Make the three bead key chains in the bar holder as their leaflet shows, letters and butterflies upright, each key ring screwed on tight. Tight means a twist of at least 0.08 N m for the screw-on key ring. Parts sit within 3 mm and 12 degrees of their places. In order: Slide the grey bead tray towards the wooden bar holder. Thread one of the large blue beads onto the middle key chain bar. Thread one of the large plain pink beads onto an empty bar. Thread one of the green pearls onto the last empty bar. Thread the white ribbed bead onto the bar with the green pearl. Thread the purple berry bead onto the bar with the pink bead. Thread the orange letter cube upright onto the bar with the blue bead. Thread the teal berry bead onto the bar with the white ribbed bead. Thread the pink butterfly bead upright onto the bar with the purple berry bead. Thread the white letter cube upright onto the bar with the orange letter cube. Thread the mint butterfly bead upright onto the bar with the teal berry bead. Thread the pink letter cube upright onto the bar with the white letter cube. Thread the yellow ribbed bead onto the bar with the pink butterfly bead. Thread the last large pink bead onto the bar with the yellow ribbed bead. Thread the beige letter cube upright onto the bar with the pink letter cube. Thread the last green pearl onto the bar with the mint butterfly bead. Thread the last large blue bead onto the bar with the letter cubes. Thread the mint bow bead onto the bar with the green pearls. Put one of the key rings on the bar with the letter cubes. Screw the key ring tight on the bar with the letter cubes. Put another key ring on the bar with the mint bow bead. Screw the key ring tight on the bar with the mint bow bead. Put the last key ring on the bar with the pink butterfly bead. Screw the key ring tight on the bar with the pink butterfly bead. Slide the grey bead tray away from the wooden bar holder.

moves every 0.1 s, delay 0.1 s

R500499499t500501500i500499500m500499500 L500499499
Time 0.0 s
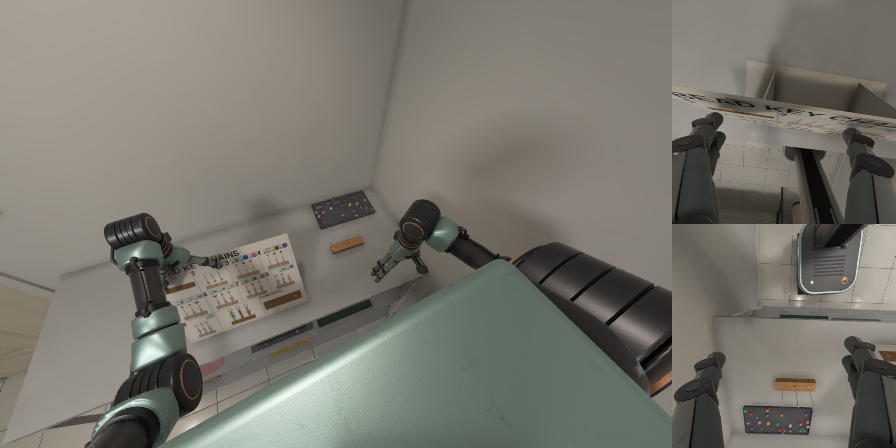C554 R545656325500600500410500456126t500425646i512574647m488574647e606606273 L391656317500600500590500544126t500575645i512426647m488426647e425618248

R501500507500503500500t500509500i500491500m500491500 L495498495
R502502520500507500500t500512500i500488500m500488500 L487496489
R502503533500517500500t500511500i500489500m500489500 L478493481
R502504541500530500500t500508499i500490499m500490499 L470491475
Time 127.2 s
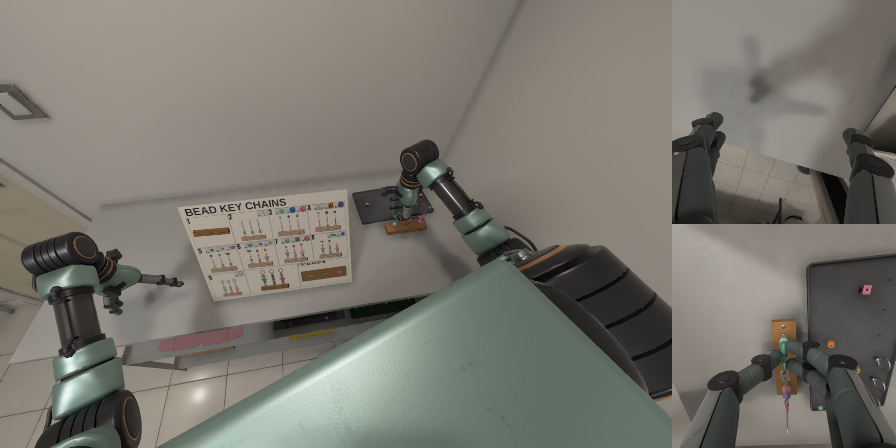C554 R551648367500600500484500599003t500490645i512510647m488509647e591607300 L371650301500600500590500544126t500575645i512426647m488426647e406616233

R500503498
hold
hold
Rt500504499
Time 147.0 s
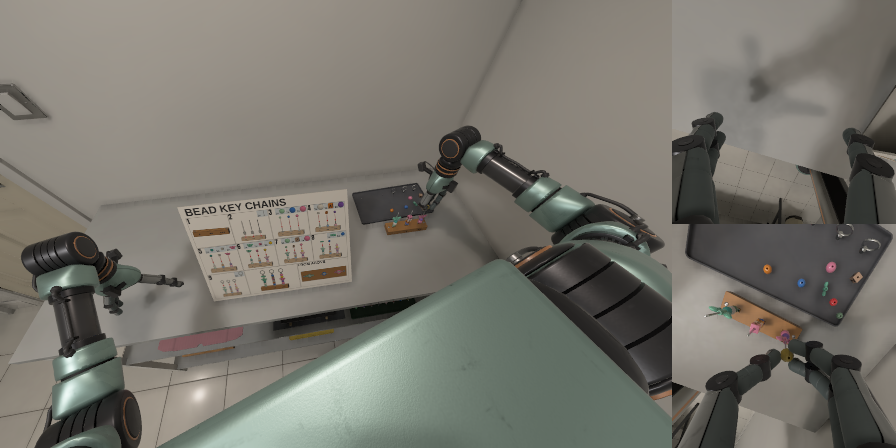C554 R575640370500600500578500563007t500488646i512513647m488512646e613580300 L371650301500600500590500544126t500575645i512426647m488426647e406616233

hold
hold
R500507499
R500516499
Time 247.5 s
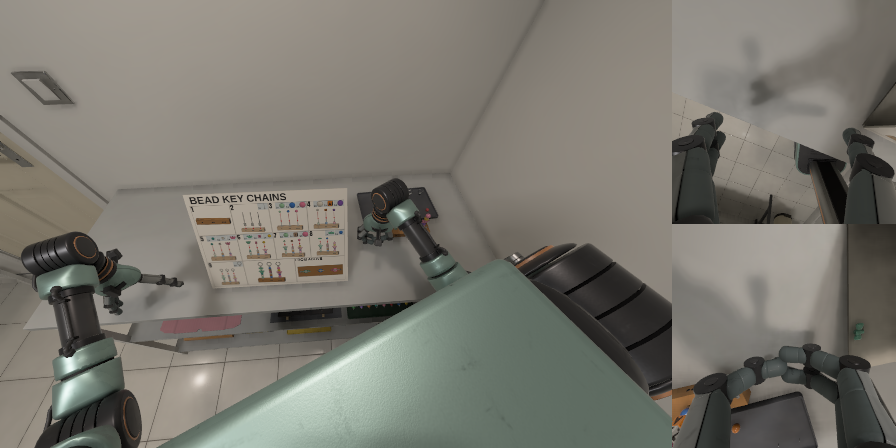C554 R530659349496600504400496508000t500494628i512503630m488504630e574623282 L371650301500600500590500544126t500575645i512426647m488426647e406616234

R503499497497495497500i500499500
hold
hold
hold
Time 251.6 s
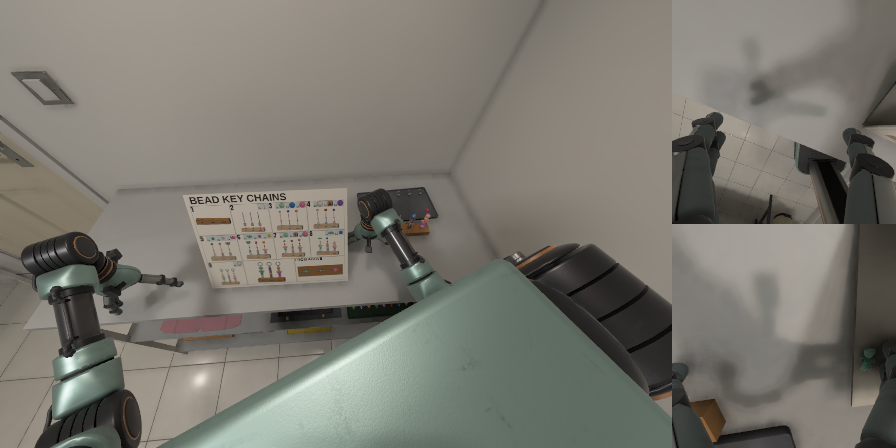C554 R525669348500600500400500505126t500398626i512602629m488602629e562626279 L371650301500600500590500544126t500575645i512426647m488426647e406616234

hold
Ri500499500
hold
R501499499
R503499499500501500500i500502499
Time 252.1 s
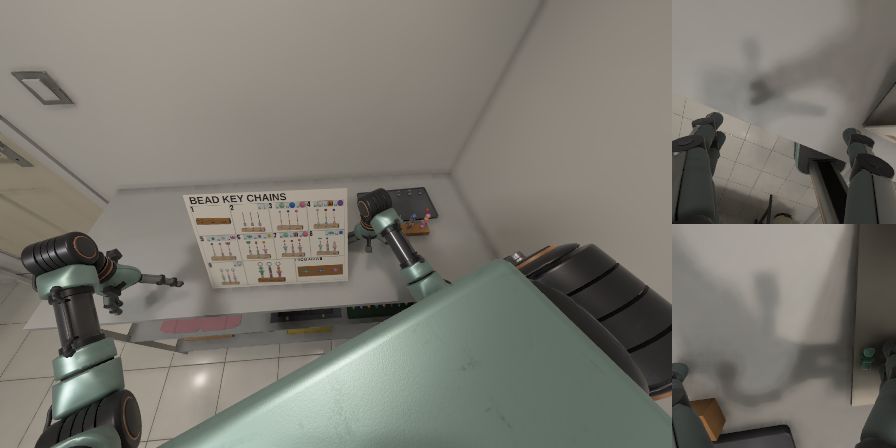C554 R525669348500600500400500505126t500398626i512601629m488602629e562627279 L371650301500600500590500544126t500575645i512426647m488426647e406616234

R505499499
R505499499
R505499499
R506499499i500499500
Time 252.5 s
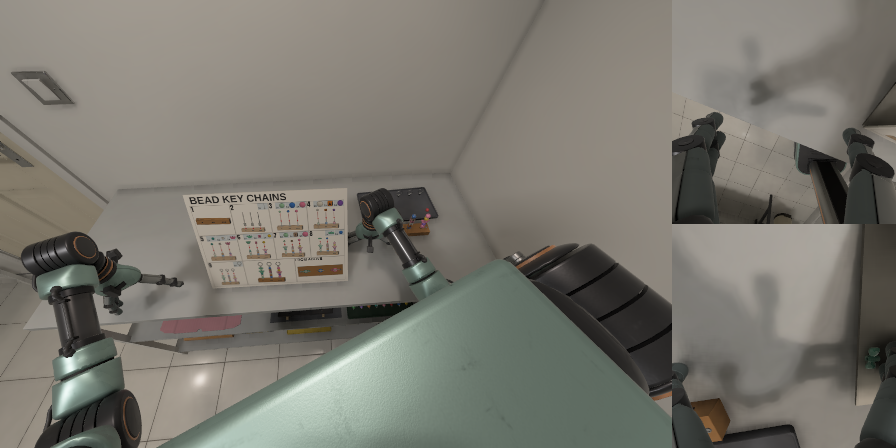C554 R526669348500600500400500506126t500398626i512603628m488602629e563626279 L371650301500600500590500544126t500575645i512426647m488426647e406616234

R507499499
R508499499
R508499499
R509499498500501500500
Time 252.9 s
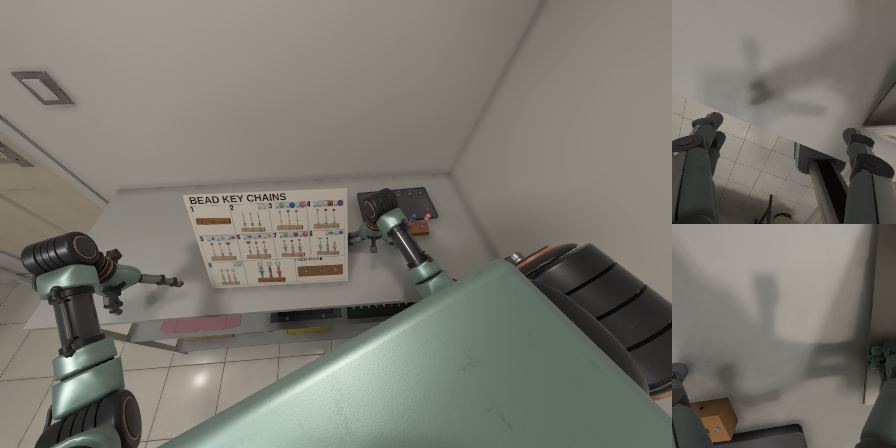C554 R529669347500600500400500506126t500398626i512601630m488602629e567626279 L371650301500600500590500544126t500575645i512426647m488426647e406616234

R510499496500503500500
R510499494500506500500
R511500492500508500500
R512500490500509500500
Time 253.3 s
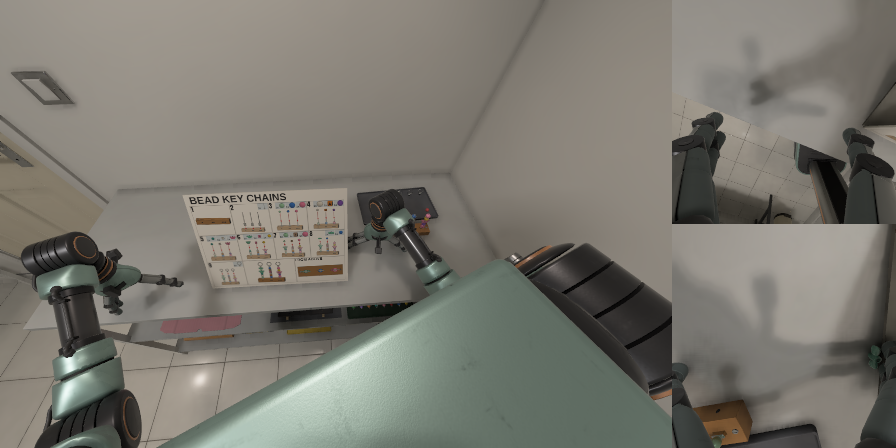C554 R533669346500600500401500511126t500398626i512601630m488602629e572624278 L371650301500600500590500544126t500575645i512426647m488426647e406616234

R512500489500510500500
R512500488500510500500
R513499487500511500500
R512499487500511500500
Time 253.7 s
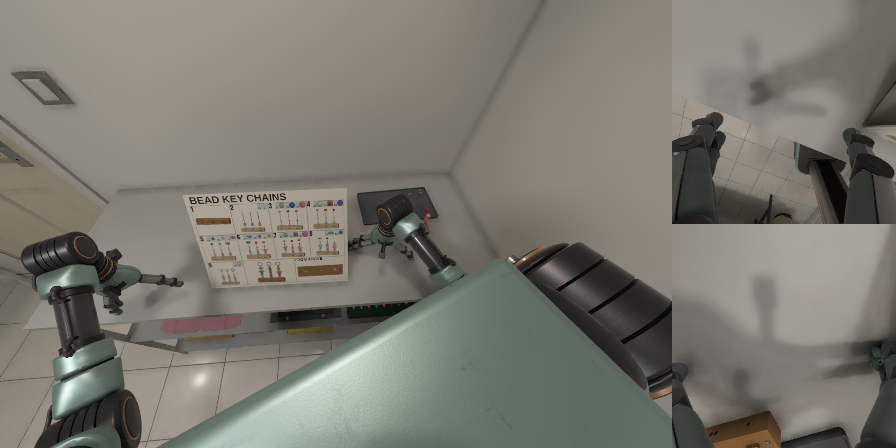C554 R538670342500600500403500525126t500398626i512601630m488602629e580622275 L371650301500600500590500544126t500575645i512426647m488426647e406616234

R511499487500510500500
R510499487500510500500
R509499486500510500500
R508500488500508500500
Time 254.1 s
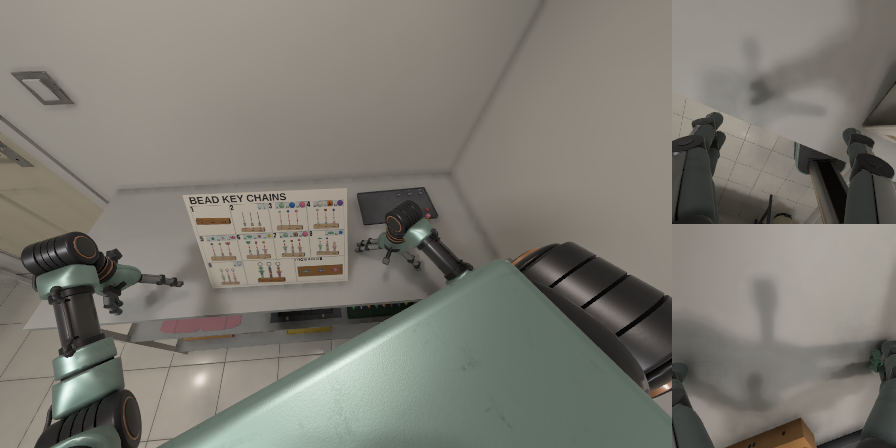C554 R542669336500600500409500541126t500398626i512601630m488602629e589618272 L371650301500600500590500544126t500575645i512426647m488426647e406616234

R507499491500506500500
R505499495
R503499497
R500499499
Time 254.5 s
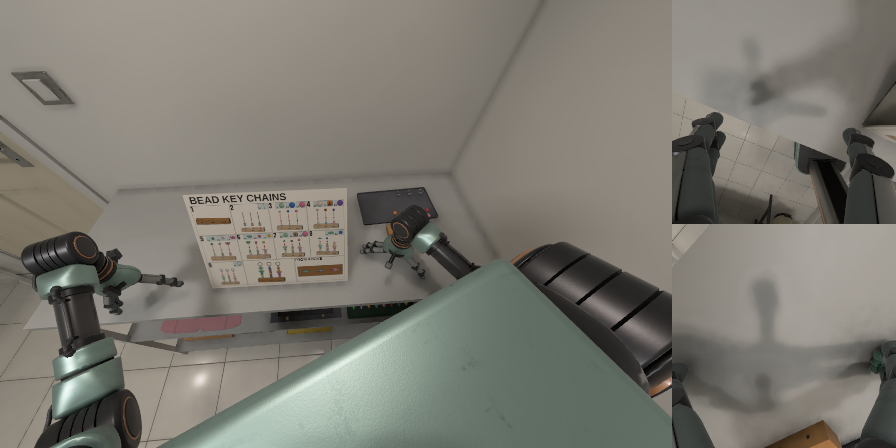C554 R545669333500600500413500549126t500398626i512601630m488602629e594615270 L371650301500600500590500544126t500575645i512426647m488426647e406616234

R498497500
R497492501
R497486501500501500500
R495481502
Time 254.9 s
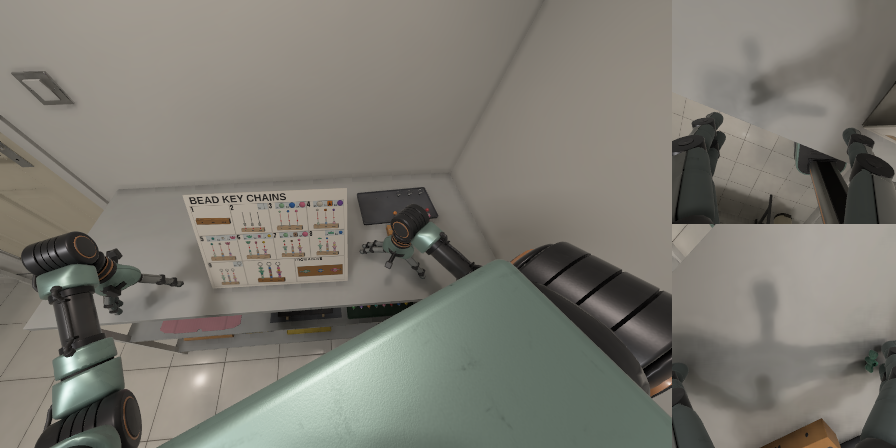C554 R545668333500600500413500549126t500398626i512601630m488602629e594615271 L371650301500600500590500544126t500575645i512426647m488426647e406616234

R494479503
R494483504
R495488503
R496494501
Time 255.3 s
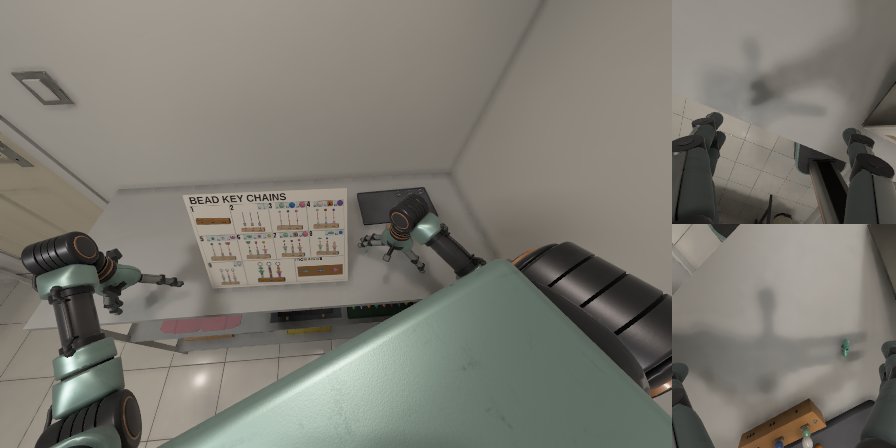C554 R542660334500600500413500550126t500398625i512601630m488602629e593615275 L371650301500600500590500544126t500575645i512426647m488426647e406616234

R499498499
hold
hold
hold
Rt500504504i500497503m500495504
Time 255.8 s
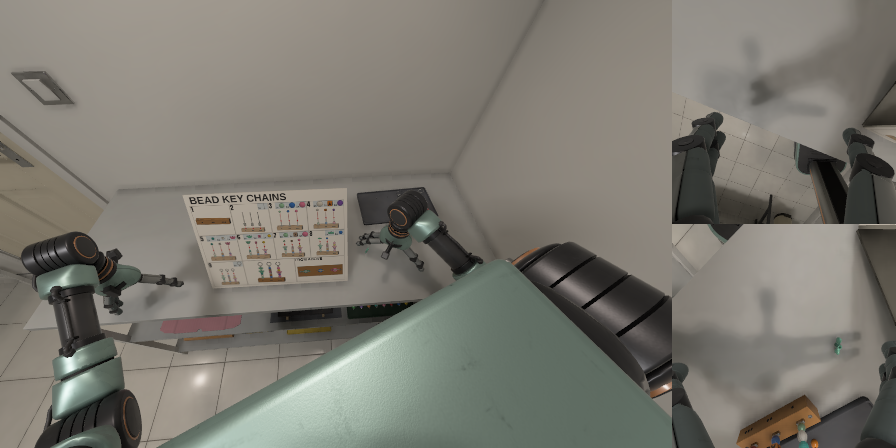C554 R541659335500600500413500550126t500398625i512601630m488602629e592616275 L371650301500600500590500544126t500575645i512426647m488426647e406616234

Rt500513511i500488509m500486510
Rt500521516i500480513m500483512
Rt500520514i500482511m500478513
Rt500518510i500483509m500484509
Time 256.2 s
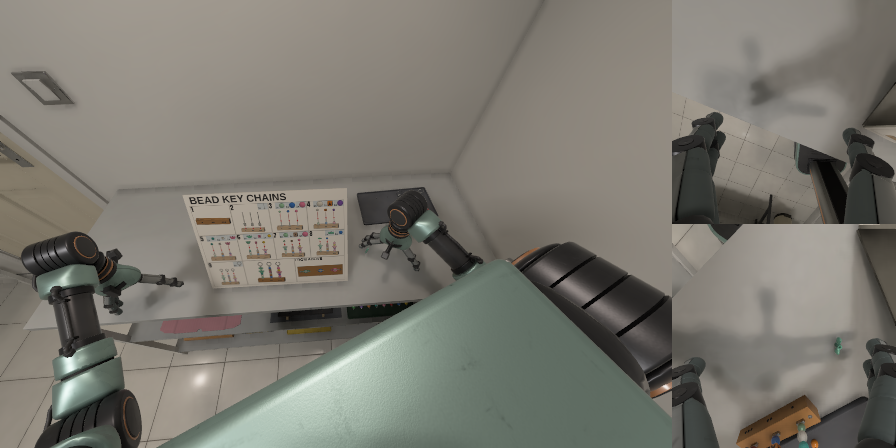C554 R541659335500600500413500550126t500413638i512587639m488589638e592616275 L371650301500600500590500544126t500575645i512426647m488426647e406616234

Rt500510506m500488507
Rm500494503
hold
Rt500505500i500493501m500494500
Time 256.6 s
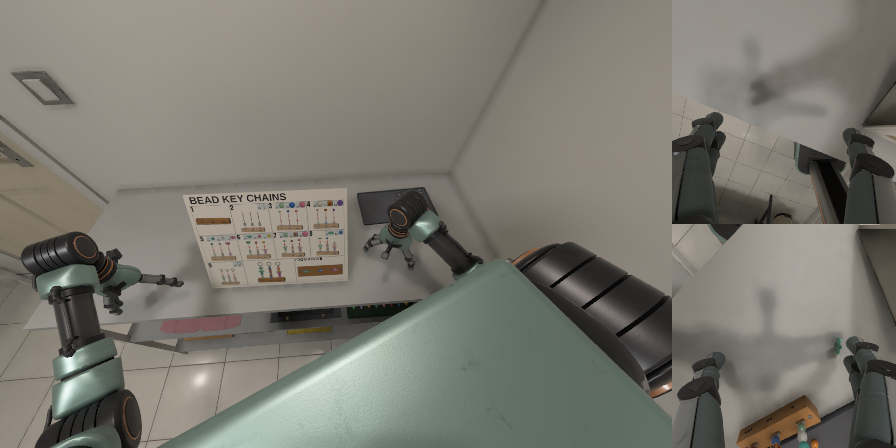C554 R541659335500600500413500550126t500425646i512575646m488575646e592616275 L371650301500600500590500544126t500575645i512426647m488426647e406616234

R499499500t500511500i500486501m500488500
R498498501t500511499m500488500
R497498501t500509500i500489500m500489500
R497498501t500507500i500489500m500489500
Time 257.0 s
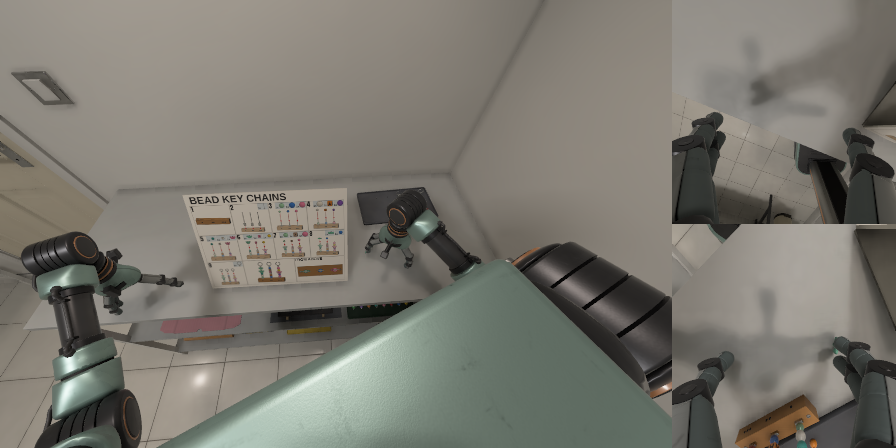C554 R541659335500600500413500550108t500436646i512561647m488562647e591617276 L371650301500600500590500544126t500575645i512426647m488426647e406616234

R497498501t500506500i500489500m500489500
R497498501t500506500i500489500m500489500
R496498502t500506500i500489500m500489500
R496498503t500507500i500489500m500488500
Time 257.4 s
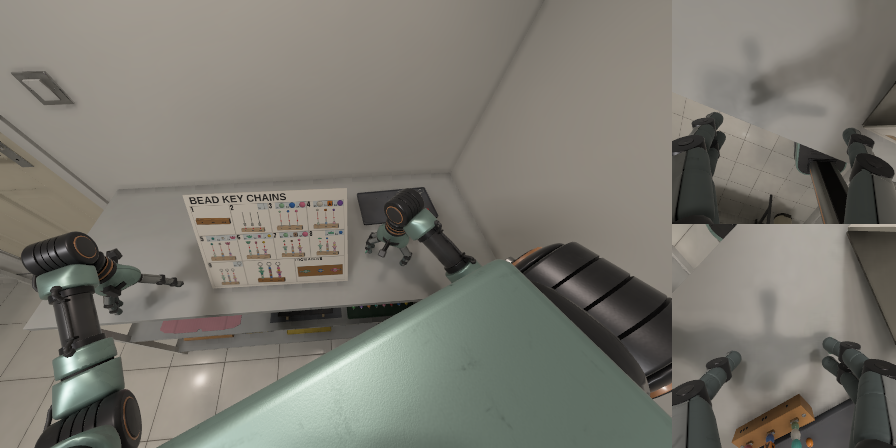C554 R539658336500600500413500550088t500444646i512549647m488549647e588618276 L371650301500600500590500544126t500575645i512426647m488426647e406616234

R496498502t500508500i500489500m500488500
R495498502t500509500i500489500m500488500
R495498503500501500500t500509500i500488500m500488500
R494497503t500509500i500488500m500488500
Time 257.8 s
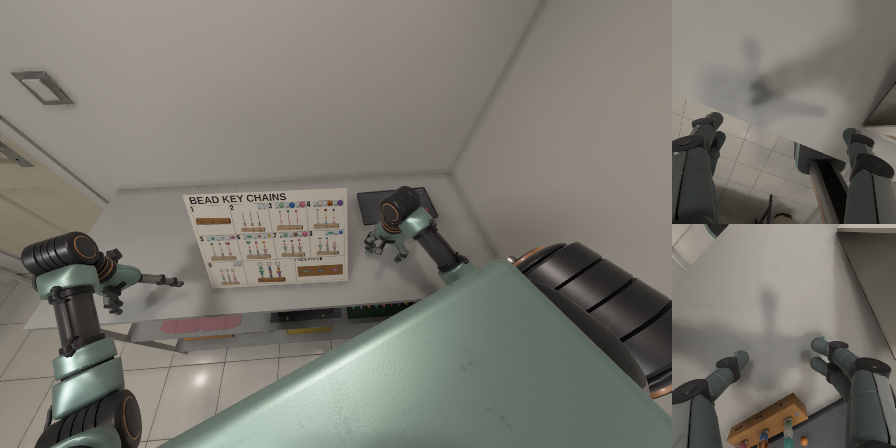C554 R537658338500600500413500550065t500453646i512536647m488535647e584620277 L371650301500600500590500544126t500575645i512426647m488426647e406616234

R494497503t500509500i500487500m500488500
R494497503t500511500i500487500m500487500
R493498504500501500500t500512500i500487500m500488500
R494498504t500513500i500494500m500494500
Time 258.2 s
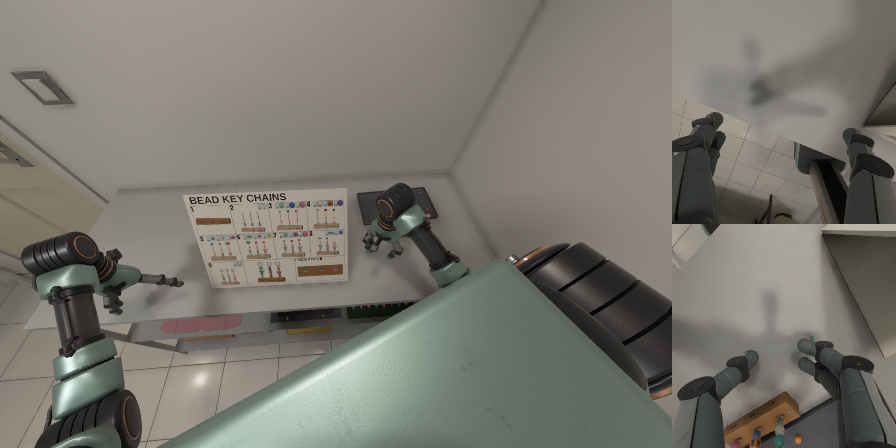C554 R534657339500600500414500551039t500465646i512521647m488521647e579622278 L371650301500600500590500544126t500575645i512426647m488426647e406616234

R494498503t500513499i500495499m500495499
R494498503t500513499
R494498503t500504499i500495499m500495499
R494498503500501500500t500510496i500489497m500489497
